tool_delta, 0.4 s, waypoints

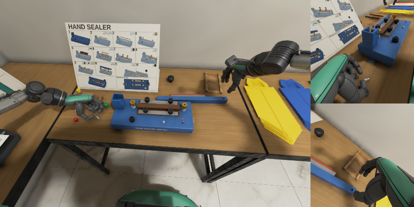R 297 388 399, -1 100 0, 5 0 100, 46, tips 15 17 124, 24 77 125, 7 78 125, -10 40 66, -22 40 59. L -260 482 311, 39 86 -33, -67 1 -75, 7, tips 17 -31 106, 18 -63 107, 6 -44 75, -10 -40 66, -21 -39 60. Base. Head 4 43. Camera 495, -1 79 62, 100 1 0

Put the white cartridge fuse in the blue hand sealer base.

R500500500500500500501t500500500i500500500m500499500r500500500l500500500 L490503511498498499499t500499500i500500500m500500500r500500500l501500500 B500500500
